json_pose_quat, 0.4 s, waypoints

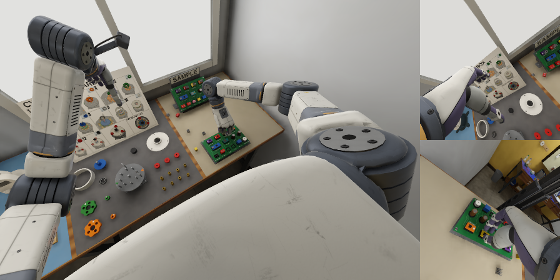R 440 -336 49, -1 0 -100, -100 3 1, 9, tips 15 35 125, 23 58 126, 6 59 125, -10 41 66, -21 39 59. L 609 17 336, 0 0 -100, -100 0 0, 96, tips 15 12 123, 21 -106 124, 4 -106 125, -13 -107 122, -28 -104 102. Base. Camera 107 -36 689, 44 -27 -86, -53 -85 0
{"right": {"position": [0.440, -0.336, 0.049], "rotation": [0.002, 0.695, -0.719, -0.002], "gripper": 0.009, "thumb": [0.015, 0.035, 0.125], "index": [0.023, 0.058, 0.126], "middle": [0.006, 0.059, 0.125], "ring": [-0.010, 0.041, 0.066], "little": [-0.021, 0.039, 0.059]}, "left": {"position": [0.609, 0.017, 0.336], "rotation": [0.000, 0.707, -0.707, 0.000], "gripper": 0.096, "thumb": [0.015, 0.012, 0.123], "index": [0.021, -0.106, 0.124], "middle": [0.004, -0.106, 0.125], "ring": [-0.013, -0.107, 0.122], "little": [-0.028, -0.104, 0.102]}, "base": [0.000, 0.000, 0.000]}

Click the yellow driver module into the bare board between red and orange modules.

{"right": {"gripper": 0.000, "thumb": [0.015, 0.043, 0.125], "index": [0.024, 0.050, 0.126], "middle": [0.006, 0.050, 0.125], "ring": [-0.010, 0.041, 0.065], "little": [-0.021, 0.039, 0.058]}}
